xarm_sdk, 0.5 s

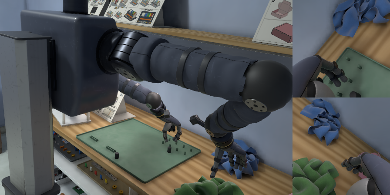R 359 -404 151, 0 0 -100, 98 -19 0, 96, tips 15 -12 123, 21 106 124, 4 106 125, -13 107 122, -28 104 102. L 537 -67 74, 0 0 -100, -90 44 0, 30, tips 15 -24 124, 24 -69 126, 6 -69 126, -10 -40 66, -22 -39 60. Base. Camera -450 -694 653, 74 60 -31, 65 -76 8
right.set_servo_cartesian([359.5, -403.7, 151.2, 180.0, -0.1, 78.8])
right.set_gripper_position(850)
right.move_thumb(15.0, -12.0, 123.1)
right.move_index(21.1, 105.6, 124.2)
right.move_middle(4.0, 106.2, 125.3)
right.move_ring(-12.5, 106.7, 121.6)
right.move_little(-28.1, 104.4, 102.2)
left.set_servo_cartesian([536.6, -66.5, 74.3, 179.9, -0.1, -116.1])
left.set_gripper_position(264)
left.move_thumb(14.5, -24.3, 123.9)
left.move_index(24.1, -69.2, 125.5)
left.move_middle(5.9, -69.2, 125.5)
left.move_ring(-10.3, -40.5, 66.3)
left.move_little(-21.7, -38.6, 60.0)
base.move(0.0, 0.0, 0.0)

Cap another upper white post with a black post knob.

right.set_servo_cartesian([359.3, -403.1, 151.8, 179.9, -0.1, 78.8])
left.set_servo_cartesian([535.3, -64.4, 54.4, 180.1, -0.2, -116.0])
left.set_gripper_position(263)
left.move_thumb(14.7, -24.3, 123.9)
left.move_index(24.0, -68.9, 125.6)
left.move_middle(5.8, -69.1, 125.6)
left.move_ring(-10.3, -40.5, 65.8)
left.move_little(-21.4, -38.6, 60.0)
base.move(0.0, 0.1, 0.0)
